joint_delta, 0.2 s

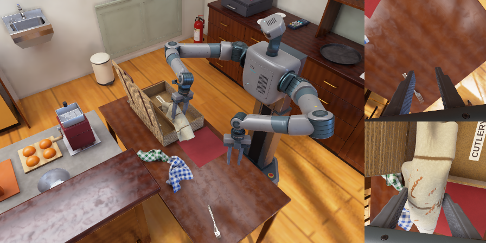R joints 92 39 -88 114 80 -90 -15, 604 -170 246, 22 -1 -97, -97 0 -22, 68. L joints 119 45 -124 118 -89 75 -62, 568 289 243, 13 16 -98, -76 65 0, 41. Torso joints 793. Base. Camera 1257 825 1403, -40 -58 -71, -82 58 -1

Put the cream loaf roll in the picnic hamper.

R500500500500500500500498 B500490500
